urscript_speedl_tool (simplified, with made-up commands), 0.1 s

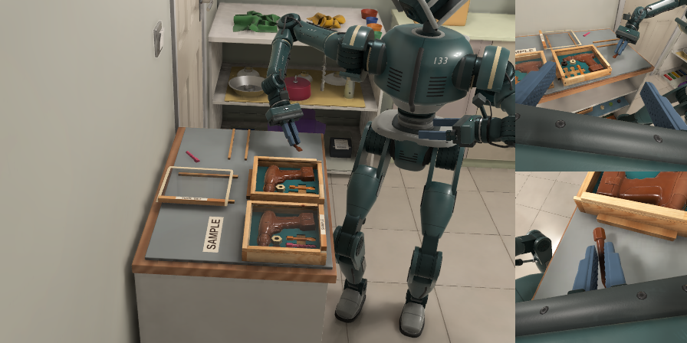R 148 965 1820, 35 66 -67, -89 0 -46, 10. L 482 749 1505, -83 25 50, 53 10 84, 110. Base. Camera 1032, 2 51 86, 100 -3 0

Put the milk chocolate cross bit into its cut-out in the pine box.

right: speedl(in_tool([0.122, 0.117, 0.080, -0.54, -0.01, 0.49]), a=5)
right: rq_move(234)
left: speedl(in_tool([0.000, 0.000, 0.000, 0.00, 0.00, 0.00]), a=5)
left: rq_move(0)
set_base([0.000, 0.000, 0.00])
